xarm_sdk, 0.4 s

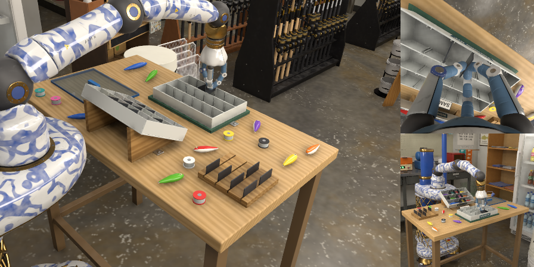R 727 -5 65, 9 7 -99, 0 -100 -7, 0, tips 0 -9 146, 6 4 145, -5 4 146. Base. Camera -226 -800 647, 64 56 -53, 68 -73 6
arm.set_servo_cartesian([727.0, -5.5, 65.3, -175.9, -5.0, -0.5])
arm.set_gripper_position(0)
arm.move_thumb(0.0, -9.4, 146.1)
arm.move_index(5.7, 4.2, 145.1)
arm.move_middle(-5.5, 4.0, 145.6)
base.move(0.0, 0.0, 0.0)

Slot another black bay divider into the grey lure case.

arm.set_servo_cartesian([728.6, -5.7, 48.5, -175.9, -4.9, -0.6])
arm.move_thumb(0.0, 0.9, 140.2)
arm.move_index(-5.9, -3.6, 137.6)
arm.move_middle(6.4, -3.5, 137.4)
base.move(0.1, 0.0, 0.0)
